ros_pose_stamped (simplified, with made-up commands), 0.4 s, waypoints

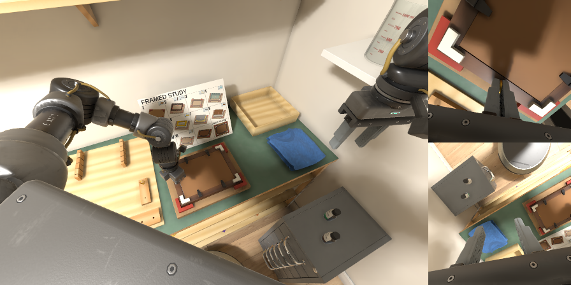R 450 -171 461, 0 0 -100, -42 91 0, 50. L 389 298 64, 0 0 -100, -39 -92 0, 3. Base. Head 20 52. Camera 121 25 769, 58 21 -79, 34 -94 0
right_pose: {position: {x: 0.4501, y: -0.1707, z: 0.4614}, orientation: {x: 0.214, y: -0.977, z: 0.000, w: 0.002}}
right_gripper: {position: 0.0505}
left_pose: {position: {x: 0.3888, y: 0.2981, z: 0.0637}, orientation: {x: 0.980, y: -0.197, z: 0.000, w: 0.002}}
left_gripper: {position: 0.0034}
base: {forward: 0.0000, left: 0.0000, turn_left: 0.000}
head: {pan: 0.348, tilt: 0.907}

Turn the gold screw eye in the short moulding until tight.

right_pose: {position: {x: 0.4501, y: -0.1703, z: 0.4615}, orientation: {x: 0.214, y: -0.977, z: 0.000, w: 0.002}}
left_pose: {position: {x: 0.3886, y: 0.2990, z: 0.0637}, orientation: {x: 0.937, y: -0.350, z: -0.002, w: -0.001}}
left_gripper: {position: 0.0004}
head: {pan: 0.347, tilt: 0.907}
